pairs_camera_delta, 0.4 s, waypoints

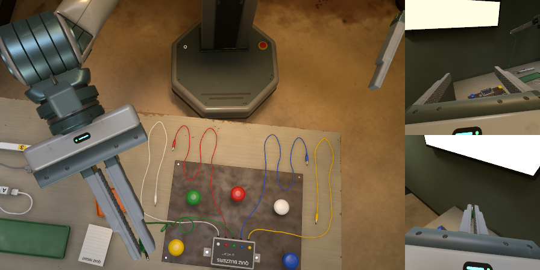R -78 137 417, 40 90 17, -90 42 -12, 7. L 360 -61 562, -42 91 -6, -91 -42 2, 128. Base. Camera 1784, 0 -28 -96

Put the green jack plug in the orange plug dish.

R: position x=-121 y=-16 z=+120 rotation rx=+4.7 ry=+1.3 rz=+11.2 grip=-7 | L: position x=+0 y=+0 z=+0 rotation rx=-0.1 ry=+0.0 rz=-0.1 | base forward=+0 left=+0 turn_left=+0.0
